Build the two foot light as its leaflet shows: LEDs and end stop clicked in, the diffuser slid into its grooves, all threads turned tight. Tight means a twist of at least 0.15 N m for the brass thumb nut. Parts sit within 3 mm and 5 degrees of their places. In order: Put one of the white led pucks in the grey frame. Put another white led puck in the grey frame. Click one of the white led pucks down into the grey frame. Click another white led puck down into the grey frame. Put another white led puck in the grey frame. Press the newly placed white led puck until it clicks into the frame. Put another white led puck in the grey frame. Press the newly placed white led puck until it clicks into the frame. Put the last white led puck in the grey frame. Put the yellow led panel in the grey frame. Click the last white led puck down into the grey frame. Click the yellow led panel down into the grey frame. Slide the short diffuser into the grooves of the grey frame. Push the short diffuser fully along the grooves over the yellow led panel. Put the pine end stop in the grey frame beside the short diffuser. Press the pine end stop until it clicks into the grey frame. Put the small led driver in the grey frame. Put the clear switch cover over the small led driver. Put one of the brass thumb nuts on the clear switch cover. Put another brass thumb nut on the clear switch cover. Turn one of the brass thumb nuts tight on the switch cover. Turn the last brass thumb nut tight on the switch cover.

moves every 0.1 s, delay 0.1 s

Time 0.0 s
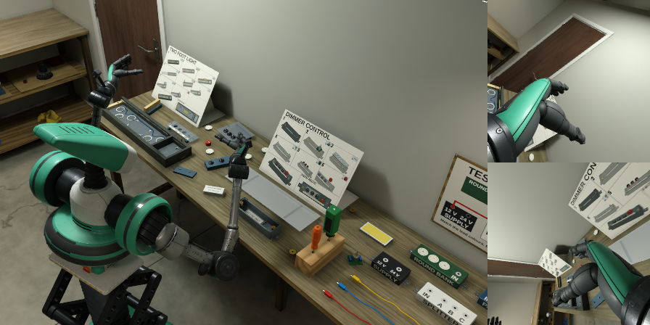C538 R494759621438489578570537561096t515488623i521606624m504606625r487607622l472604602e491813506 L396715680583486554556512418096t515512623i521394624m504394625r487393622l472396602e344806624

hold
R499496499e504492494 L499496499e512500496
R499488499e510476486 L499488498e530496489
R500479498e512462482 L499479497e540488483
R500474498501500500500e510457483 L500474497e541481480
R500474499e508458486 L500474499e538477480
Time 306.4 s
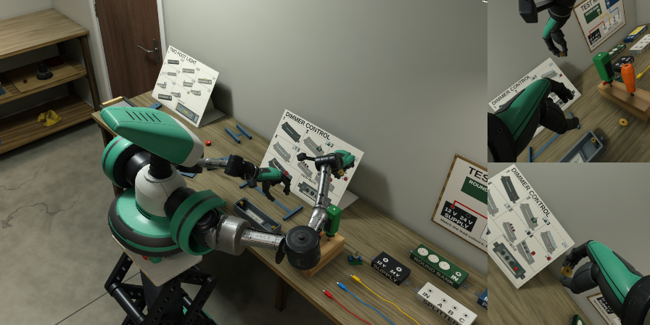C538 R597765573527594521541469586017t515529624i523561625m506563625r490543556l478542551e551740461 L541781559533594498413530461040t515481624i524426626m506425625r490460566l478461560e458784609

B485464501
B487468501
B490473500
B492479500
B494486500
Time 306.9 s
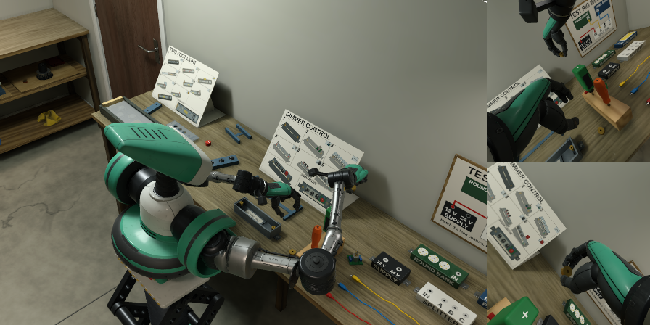C538 R604764554527594521541469586017t515529624i523561625m506563625r490543556l478542551e558740443 L549781540533594499413530461040t515481624i524426626m506425625r490460566l478461560e465784591

B497493501
hold
hold
hold
hold
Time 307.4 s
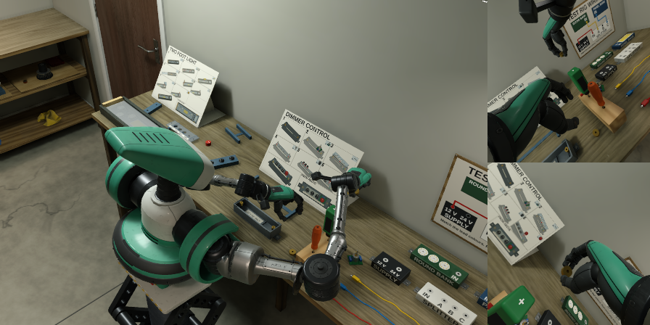C538 R605764551527594521541469586017t515529624i523561625m506563625r490543556l478542551e560740439 L550781537533594498413530461040t515481624i524426626m506425625r490460566l478461560e466784587

hold
L502511500500500503500
L504524502501500507500
L507538503501500511500
L510546502501500514500
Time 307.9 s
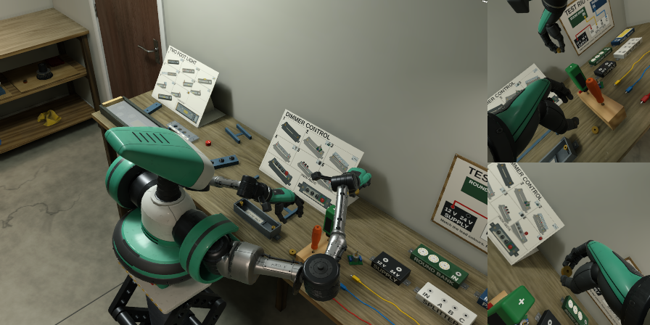C538 R605764551527594521541469586017t515529624i523561625m506563625r490543556l478542551e560740439 L551786537529596499412526461040t515481624i524426626m506425625r490460566l478461560e466785586

L510551502501501515500
L510549502501501514500e503504492
L507540502500500512500e504501493
L505528502500500508500e504497497
L503515501500500504500e503496500
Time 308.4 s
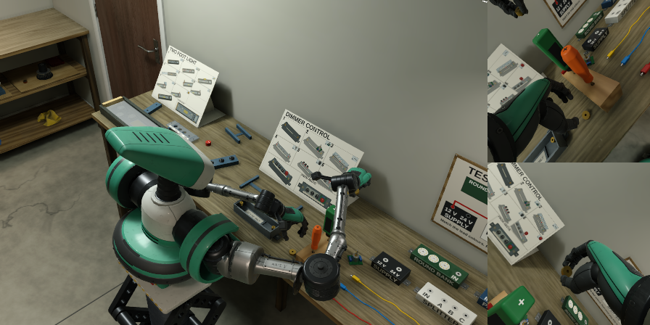C538 R605765551527594521541469586017t515529624i523561625m506563625r490543556l478542551e560740439 L554811538503600500408503462040t515481624i524426626m506425625r490460566l478461560e467788582

hold
hold
hold
hold
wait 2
L500510500
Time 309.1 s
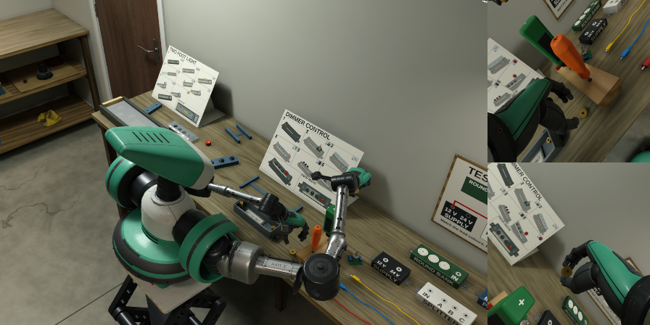C538 R605764551527594521541469586017t515529624i523561625m506563625r490543556l478542551e560740439 L555815539500600500408500462040t515481624i524426626m506425625r490460566l478461560e468787582

L500521500
L500529500
L499531500
L499528500
L500523500
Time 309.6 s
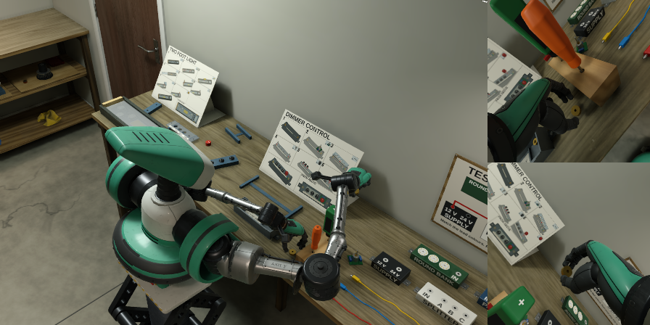C538 R605764551527594521541469586017t515529624i523561625m506563625r490543556l478542551e560740439 L555827539500600500408500462040t515481624i524426626m506425625r490460566l478461560e465791581

L500517500
L500511500
L499508500
L499508501501500500500
hold
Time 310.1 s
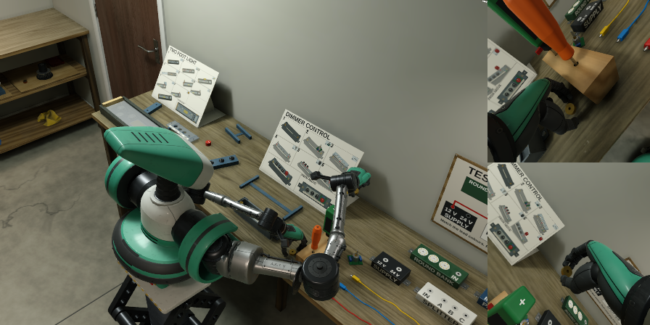C538 R604764551527594521541469586017t515529624i523561625m506563625r490543556l478542551e560740439 L555832538500600500408500462040t514481624i523426626m506425625r490460566l478461560e464793580

Lt501500500
hold
Lt502500501
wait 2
L499504500t501496500i500506499m500504500
L499500500t501495500i500506500
L500499500m500504500
Lt500495500i500504500m500504500
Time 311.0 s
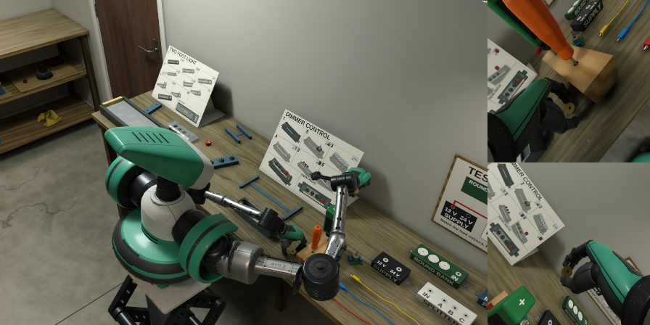C538 R605764551527594521541469586017t515529624i523561625m506563625r490543556l478542551e560740439 L555832538499600500408499462034t515479624i524430625m506428625r490460566l478461560e464793580

Lt500496500i500505500m500504500
Lt500495500i500505500m500504500
Lt500495500i500505500m500504500
Lt500495500i500505500m500504500
Lt500498500i500506500m500504500
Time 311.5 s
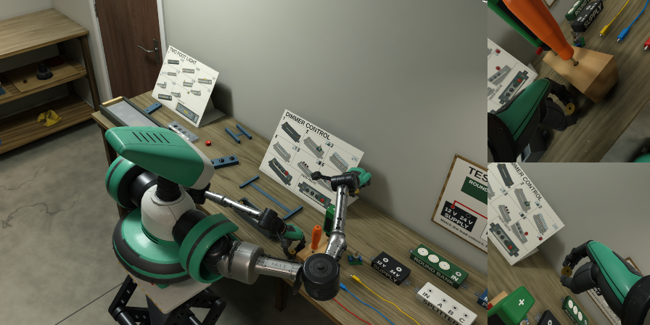C538 R605764551527594521541469586017t515529624i523561625m506563625r490543556l478542551e560740439 L555832538500600500408500462021t515472625i524437626m506435625r490460566l478461560e464793580

Lt500500499i500500499m500502500
Rt502512497 Lt500494498i499503499m500501499r500500499
Lt501487497i499504499m500503499r500500497l501500497
L499499500t501485496i499507498m500505498
Rt500510498i500495499m500495498 L499494500r500500497
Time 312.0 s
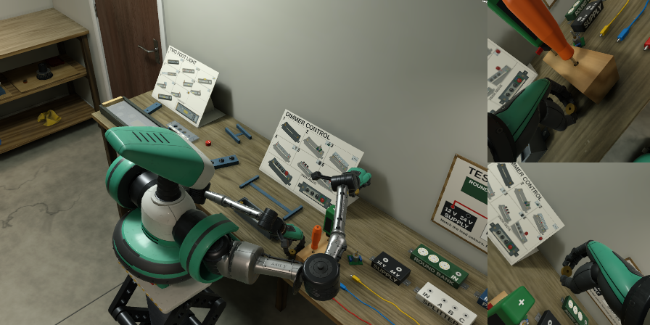C538 R605764551527594521541469586017t515529624i523561625m506563625r490543556l478542551e560740439 L555832539500600500408500462018t515471624i524438626m506436625r490460565l479461559e464793580

Rt500508498i500496499 L500488500i499508497m500506497r500500497l501499497e504493502
L500480500e506491503
Ri499497499m500496499 L500475499r500500497l500500498e507491502
L500474499r500499497l500500498
L500476500
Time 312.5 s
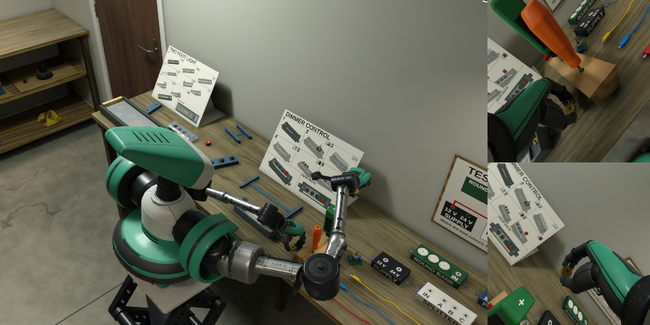C538 R605765551527594521541469586018t515529624i524561625m506563625r490543556l478542551e560740439 L555824538500600500408500462017t515470624i524439625m506437625r490460560l479460555e465790581

L499486500500500501500t502487497r500499498l500499498
hold
hold
Lr500499499l500499499
hold
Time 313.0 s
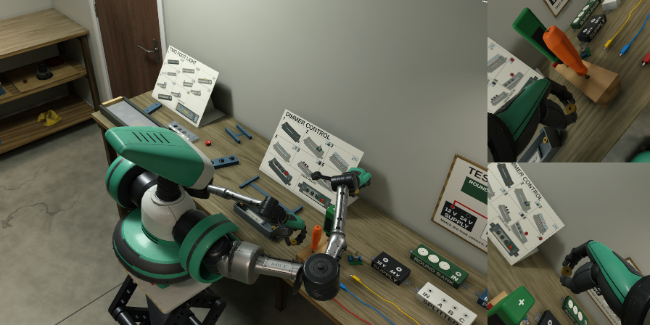C538 R605764551527594521541469586018t515529624i524562625m506563625r490543556l478542551e560740439 L555818539499600500408500462017t515470624i524439625m506437624r490459557l478458551e467788581

hold
R499497500 L500497500r500499499
R499491500e501502501 L500492500e497500493
R499484499e501499502 L500484500e494497487
R499478499e500493502 L500477500500500499500e493491485
R499473499e500489503 L499474500e494487486
R499473500e500488504 L499474499e496485487
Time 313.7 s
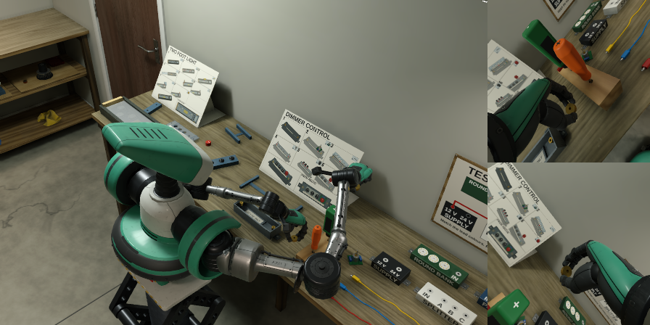C538 R605758551527594521541469586018t515529624i524562625m506563625r490543556l478542551e560739440 L555812539500600500408500462017t515470624i524439625m506437624r490458556l478458551e465786577

R500477500e499487503 L499477500e496484489
R501480500e499486502 L500479501e496483491
R501480501e499485502 L500480500e496483491
R500479501e499486503 L500479500e497483491
R500479500t499508498m500495498e499487503 L499479500e497483491
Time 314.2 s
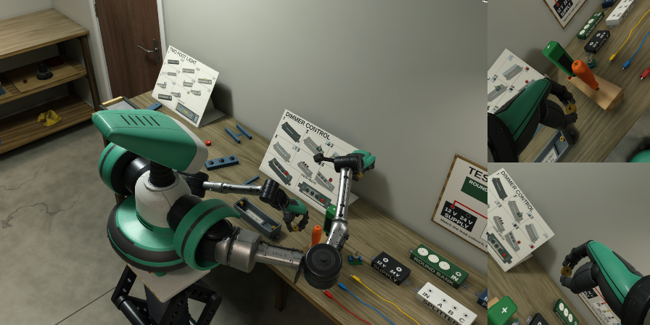C538 R605745551527594521541469586018t515529624i524562625m506563625r490543556l478542551e560731442 L555799539500600500408500462017t515470624i524439625m506437624r490458556l478458551e463778571

R500479500e499487503 L500479500e497483491
R499481501e499488503 L500481500e497484489
R500483500e499490503 L500483500e496486488
R500487500e499492502 L500487500e495487488
R500494500e499500503 L499494500e496495489
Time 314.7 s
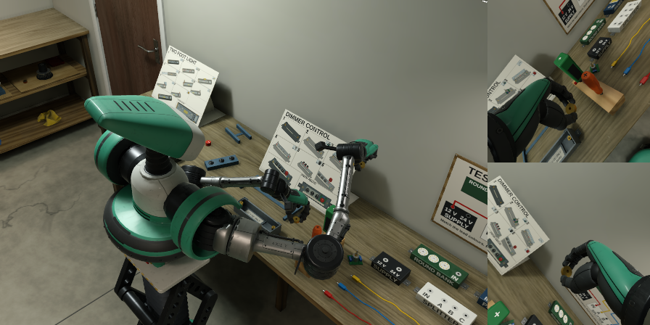C538 R605734551527594521541469586018t514529624i524561625m506563625r490543556l478542551e559725444 L555788538500600500408500462017t515470624i524439625m506437624r490458556l478458551e461769566

Re500504502 Le498501493
hold
hold
hold
L495495512501500496500e492499519
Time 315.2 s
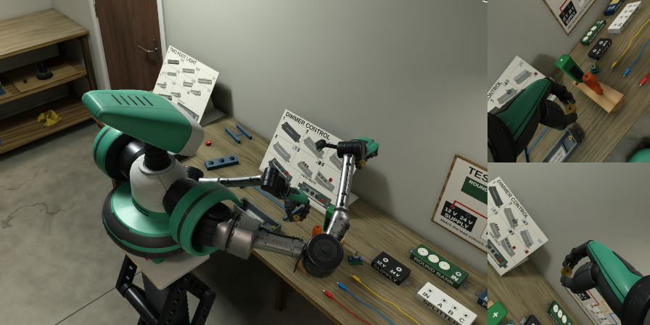C538 R605733551527594521541469586018t514529624i524561625m506563625r490543556l478542551e559725444 L555787538500600500408500462017t515470624i524439625m506437624r490458556l478458551e460768563

L488493525502501491500e479503533
L482491538502502486500e464509538
L479490546502502483500e453512536
L477489550503502485500e450512529
L477488550503503488500e452507525
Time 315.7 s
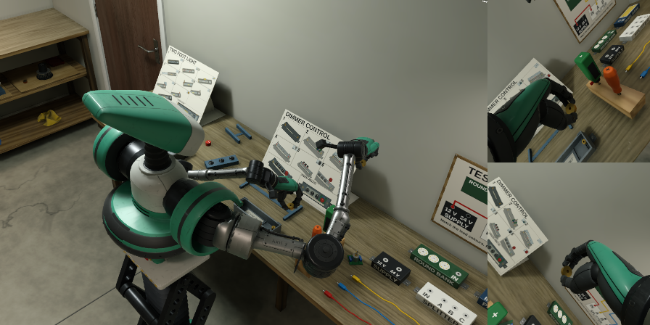C538 R605733551527594521541469586018t514529624i524561625m506563625r490543556l478542551e559725444 L549783553519598503409519464017t515470624i524439625m506437624r490458556l478458551e446771578

Rt501508499i499496499 L479488550504502492500e458499526
L480488551504502496500
L480488551504502499500
L480488551505501501500
L480488551505501502500
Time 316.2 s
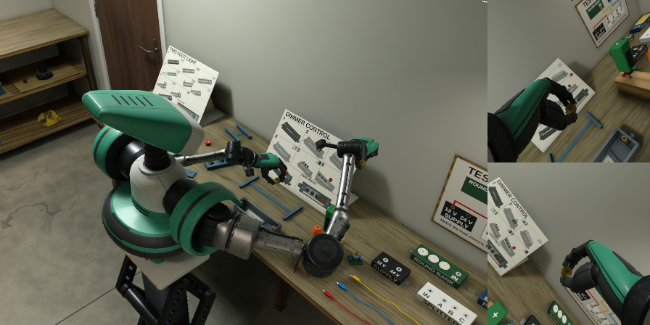C538 R605733551527594521541469586018t515529625i523561625m506563625r490543556l478542551e559725444 L538777580532594509410533470017t515470624i524439625m506437624r490458556l478458551e424770591

L480488551504502502500t503486496m499505499r499499500
L480487551504502502500
L479488551505501503500
L479488551505501503500
L480488551504501502500
